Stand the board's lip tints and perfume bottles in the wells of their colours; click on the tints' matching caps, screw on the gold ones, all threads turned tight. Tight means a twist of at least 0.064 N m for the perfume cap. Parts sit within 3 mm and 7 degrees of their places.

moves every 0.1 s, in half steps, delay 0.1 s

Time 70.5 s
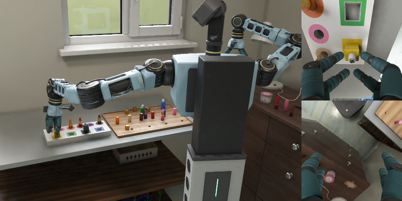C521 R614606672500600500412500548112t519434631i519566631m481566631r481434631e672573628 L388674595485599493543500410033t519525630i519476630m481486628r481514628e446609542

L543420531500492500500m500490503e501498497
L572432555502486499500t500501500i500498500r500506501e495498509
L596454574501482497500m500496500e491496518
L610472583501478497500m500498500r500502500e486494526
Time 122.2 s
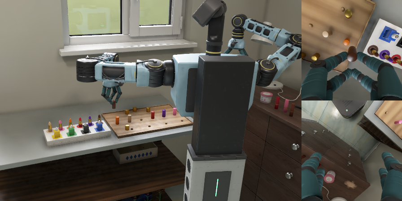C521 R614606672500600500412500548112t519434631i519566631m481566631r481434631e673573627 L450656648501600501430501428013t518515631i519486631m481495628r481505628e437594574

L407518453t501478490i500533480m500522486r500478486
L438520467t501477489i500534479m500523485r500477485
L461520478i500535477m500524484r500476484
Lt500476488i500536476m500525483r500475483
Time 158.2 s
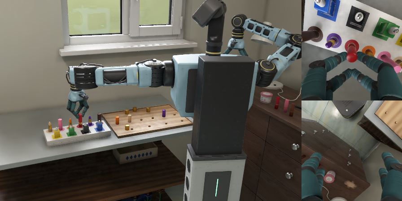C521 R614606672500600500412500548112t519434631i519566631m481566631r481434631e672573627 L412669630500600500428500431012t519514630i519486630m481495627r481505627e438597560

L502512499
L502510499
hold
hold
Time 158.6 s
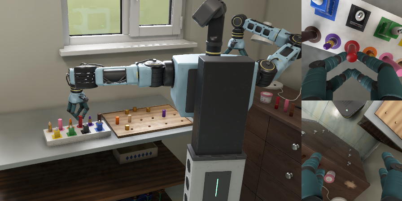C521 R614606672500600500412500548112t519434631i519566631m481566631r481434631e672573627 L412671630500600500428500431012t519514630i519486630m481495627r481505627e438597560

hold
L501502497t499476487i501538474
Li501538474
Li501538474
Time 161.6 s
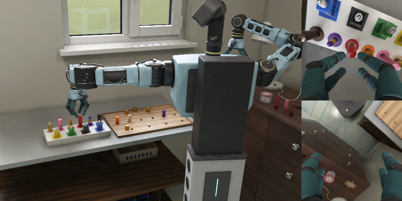C521 R614606672500600500412500548112t519434631i519566631m481566631r481434631e672573627 L412666630500600500428500431018t518516632i519482632m481482631r481519632e438597559

L502498499t500494500i500506500m500506500r500494500
L502502499i500506500m500506500r500494500
L502506499t500494500i500506500m500506500r500494500
L501512497t500495500i500506500m500505500r500494500
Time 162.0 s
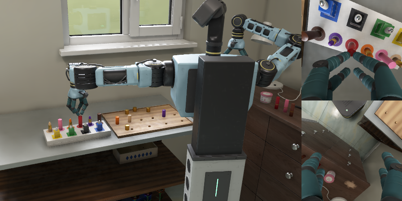C521 R614606672500600500412500548112t519434631i519566631m481566631r481434631e672573627 L412665630500600500428500431000t518508632i519491632m481492631r481509632e438596559

L501518497t500495498i500506497m500506497r500494497
L501520497t500491496i500513494m500512494r500488494
L502526499t500492497i500511495m500509496r500491496
L500528500t500492497r500491496
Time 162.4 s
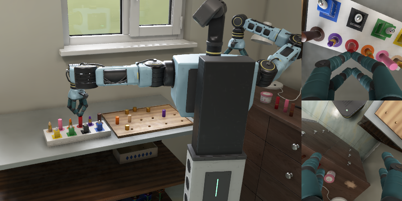C521 R614606672500600500412500548112t519434631i519566631m481566631r481434631e672573627 L412666630500600500428500431000t518506632i519492632m481494631r481506631e438596559

L499528498
hold
hold
hold
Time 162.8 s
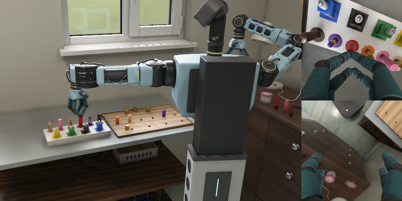C521 R615606671500600500412500548112t519434631i519566631m481566631r481434631e672573628 L412666630500600500428500431000t518506631i519491632m481494631r481506631e438596560

L497510499
L498492501t500492497
L497482499t500496498i500507497m500505497r500495497
L505472502t500503499i500500498m500497499r500502499
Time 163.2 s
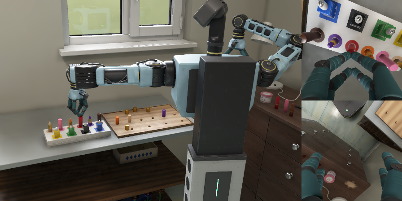C521 R614607672500600500412500548112t519434631i519566631m481566631r481434631e672573628 L412666630500600499428500431000t518505631i519492632m481494631r481506631e438596560

L535464513t500509500i500494500m500492500r500507500
L568464528t500506500i500495500m500494500r500505500
L598472545t500515500i500484500m500484500r500516500
L616484554m500487500
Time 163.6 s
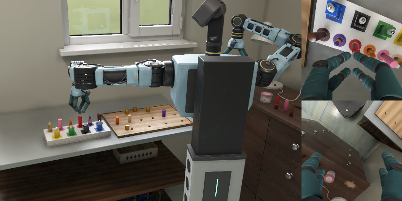C521 R614606672500600500412500548112t519434631i519566631m481566631r481434631e672573627 L416662632499600500428500431006t518512631i519489631m481489631r481511631e438596559

L625492559499502498500i500489500r500511500
L629496559i500495500
L631498558
L631500558502502499500
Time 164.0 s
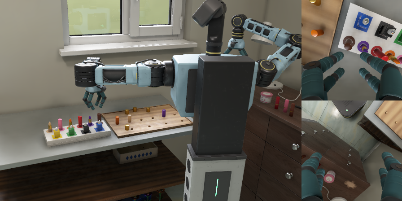C521 R614606672500600500412500548112t519434631i519566631m481566631r481434631e672573628 L434660641499600500427499431031t518524631i519476631m481477631r481524631e437595565

L631504558
L628512557e504496589
L623528555499502498500e509496595
L614544550e514498597
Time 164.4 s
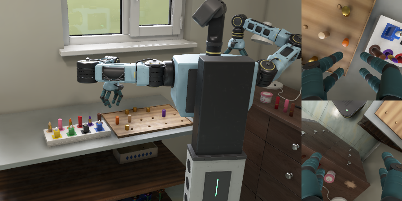C521 R614606672500600500412500548112t519434631i519566631m481566631r481434631e672573627 L457661652499600500427499432032t518524631i519476631m481476631r481524631e438595581

L588556538
L564560528
L537550513
L519538507
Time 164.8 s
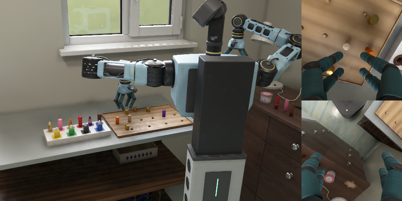C521 R614606672500600500412500548112t519434631i519566631m481566631r481434631e672573627 L471668658499600499426499432032t518524631i519476631m481476631r481524631e440596591

L507522501
hold
hold
hold
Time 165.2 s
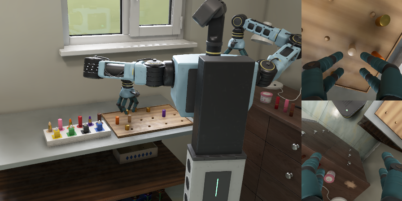C521 R614606672500600500412500548112t519434631i519566631m481566631r481434631e672573627 L473673659500600500426500432032t518524631i519476631m481476631r481524631e441597593

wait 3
L499500498
hold
hold
L501518497t500498499i500505499m500504499r500496499
L500534496t500490497i500515495m500515495r500485495
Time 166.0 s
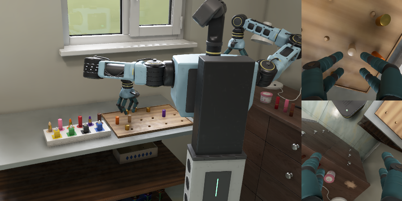C521 R614606672500600500412500548112t519434631i519566631m481566631r481434631e672573627 L473674659500600500426500432031t518523631i519476631m481476631r481524631e441597593

L500540496t500490500i500510500m500510500r500490500
L499532498t500491501i500509501m500509501r500491501
Lt500500501i500500501m500500501r500500501
L501512497t500499498i500506497m500503498r500497498
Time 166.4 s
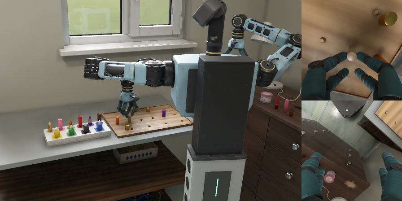C521 R614606672500600500412500548112t519434631i519566631m481566631r481434631e672573627 L473680659500600500426500432016t518516631i519484631m481487630r481513630e441598594

L501504497t500493497i500514495m500509497r500491497
Lt500491498m500510497r500490497
Lt500490498i500513496m500509497r500491497
Lt500490497i500515495m500506498r500494498
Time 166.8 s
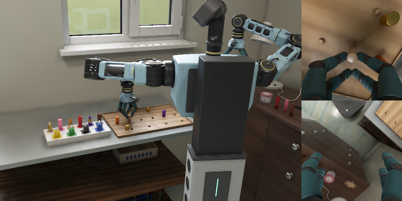C521 R614606672500600500412500548112t519434631i519566631m481566631r481434631e672573627 L473680659500600500426500432014t518516631i519486630m481494628r481507628e441599594

L500494500t500489496i500517493m500507497r500493497
L500462500i500518492m500508496r500492496
L496422497t500488496i500519492m500509496r500491496
L483390488500496500500t500487495i500520491m500510495r500490495
L461380478500490500500i500522490m500511494r500489494
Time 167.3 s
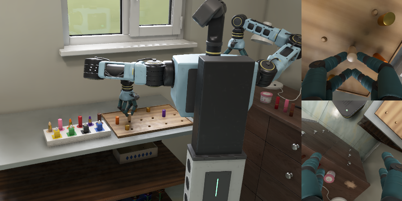C521 R614606672500600499412500548112t519434631i519566631m481566631r481434631e672573627 L473675659500600500426500432013t518515631i519486631m481494628r481506628e441598593

L432394463500482500500t500486494i500523489m500512494r500488494
L406414451500472500500t500485494i500524488m500513493r500487493
L387444442500462500500t500484493i500525487m500514492r500486492
L377466436500456500500i500526487m500515492r500485492
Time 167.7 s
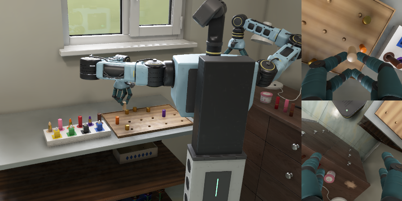C521 R614606672500600500412500548112t519434631i519566631m481566631r481434631e672573627 L464658655500600500432500427013t518515630i519486631m481495628r481506628e438595582

L376484432498452501500t500483493i500527486m500516491r500484491
L376492432498450501500t500482492i500528485m500517490r500483490
L381496434499448503500i500529484m500518489r500482489
L382498436499448503500t500481491i500530483m500519488r500481488
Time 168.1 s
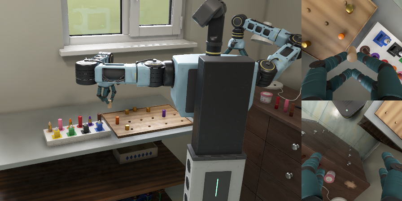C521 R614606672500600500412500548112t519434631i519566631m481566631r481434631e672573627 L444654645501600500453501412013t518515630i519486631m481495627r481505627e437595568

Re498498501 L386498436499448503500t500480491i500531482m500520488r500480488e508510450
L389498437498448501500t500479490i500532481m500521487r500479487e507512459
L391498436500448500500i500533480m500522486r500478486
L392500438500448500500t501478489i500534479m500523485r500477485
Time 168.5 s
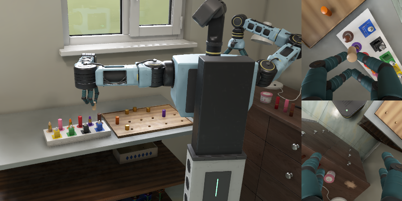C521 R614606672500600500412500548112t519434631i519566631m481566631r481434631e672573627 L423654634500600500483500401012t518515630i519486630m481495627r481505627e438597558

L391500436501448502500t501477489i500535478m500524484r500476484
L388498435499448503500t500477488i500536477m500525483r500475483
L383498433499450503500t500476487i500537475m500525482r500474482
L380500432499450503500t500475487m500526481r500473481
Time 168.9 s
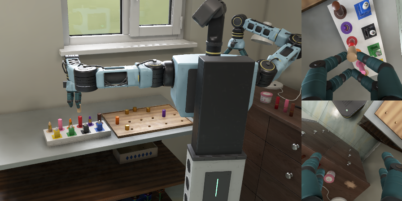C521 R614606672500600500412500548112t519434631i519566631m481566631r481434631e672573627 L407654625501600500509500400012t519515630i519486630m481495627r481505627e439597555

L380506432499452503500i500538474
L385512434499458503500
L401520445499466503500
L422524455499474503500
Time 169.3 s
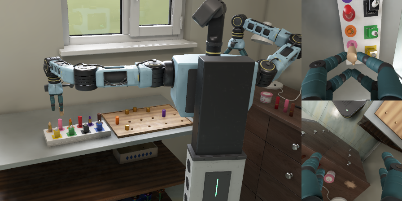C521 R614606672500600500412500548112t519434631i519566631m481566631r481434631e672573627 L385655613501600500537500407012t519514630i519486630m481495627r481505627e438596559

L447526472
L471522485500492504500
L488514493
L496506497501498502500
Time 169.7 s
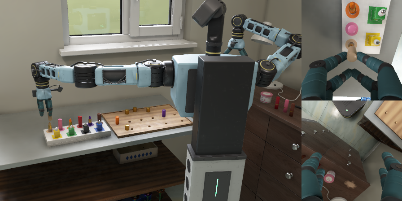C521 R614606672500600500412500548112t519434631i519566631m481566631r481434631e672573627 L377660609500600500545500411012t519514630i519486630m481495627r481505627e438596563

hold
hold
hold
hold
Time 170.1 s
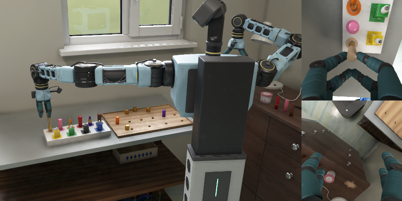C521 R614606672500600500412500548112t519434631i519566631m481566631r481434631e672573627 L376660608500600500546500411012t519514630i519486630m481495627r481505627e438596563

hold
L504498498
hold
L504498498
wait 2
L504500498
L502504499
L502508499i501538473
L502510499
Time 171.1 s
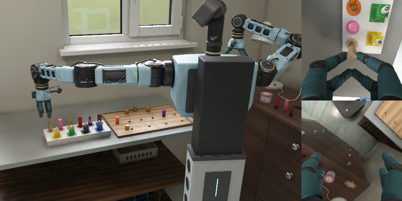C521 R614606672500600500412500548112t519434631i519566631m481566631r481434631e672573627 L377661608500600500546500411012t519514630i519486630m481495627r481505627e438596563

L502512499
L502512499
L502514499
L504512498
